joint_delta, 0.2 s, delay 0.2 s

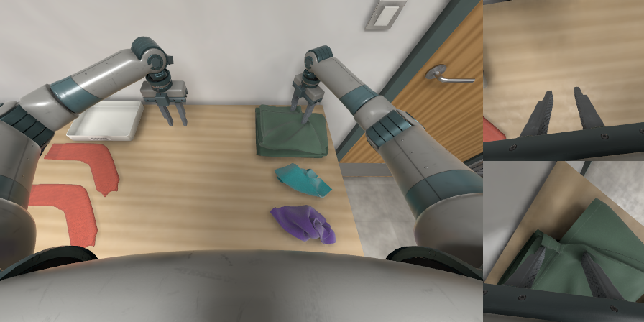R joints 58 23 -53 61 53 -93 90, 738 -252 854, 0 0 -100, -89 -45 0, 73. L joints 64 40 -68 98 71 -96 53, 619 241 941, 0 -1 -100, 0 -100 1, 42. Torso joints 801. Base. Head 0 60. Camera 124 1 1509, 50 0 -87, 0 -100 0

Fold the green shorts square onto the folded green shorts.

R487529492641522444575487 L501500500501501499501500 T499 B500500500
